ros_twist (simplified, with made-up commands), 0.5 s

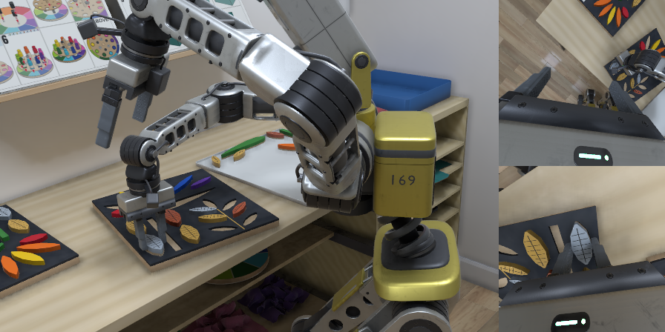R 455 92 42, 0 0 -100, 68 73 0, 35. L 365 319 386, 40 -2 -91, -5 -100 0, 110. Base. Camera -46 1120 668, 24 -89 -38, -97 -23 -7

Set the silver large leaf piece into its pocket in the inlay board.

right_twist: {linear: {x: 0.001, y: 0.000, z: -0.013}, angular: {x: 0.00, y: 0.00, z: 0.00}}
right_gripper: {position: 0.026}
left_twist: {linear: {x: 0.000, y: 0.000, z: 0.000}, angular: {x: 0.00, y: 0.00, z: 0.00}}
left_gripper: {position: 0.110}
cmd_vel: {linear: {x: 0.000, y: 0.000}, angular: {z: 0.000}}
